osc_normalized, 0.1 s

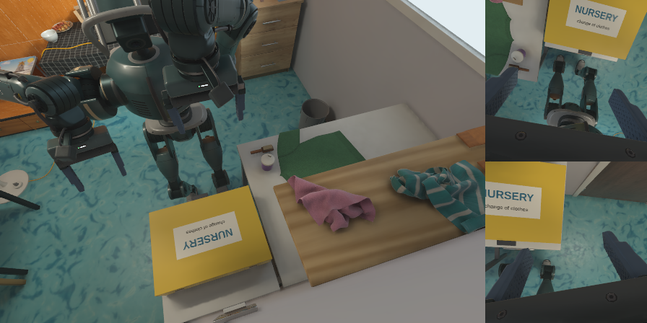R 437 -138 1253, 35 -10 -93, 30 -93 21, 84. L 456 153 1390, 0 0 -100, 0 -100 0, 110. Base. Camera 760 145 1730, -49 11 -86, 27 96 -3

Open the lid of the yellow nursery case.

[0.018, 0.037, -0.083, -0.026, -0.057, 0.062, -0.50, 0.000, 0.000, 0.000, 0.000, 0.000, 0.000, -1.00, 0.000, 0.000, 0.000]
